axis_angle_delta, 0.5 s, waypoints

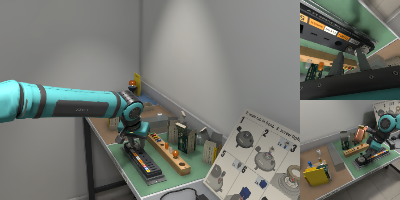R 499 285 60, 23 37 -90, -85 53 0, 32. Camera 287 -698 636, 24 90 -36, 97 -25 2

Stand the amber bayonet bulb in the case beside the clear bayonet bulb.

position: 6.2 -4.1 4.2; rotation: 0.00 0.00 1.00 12.2
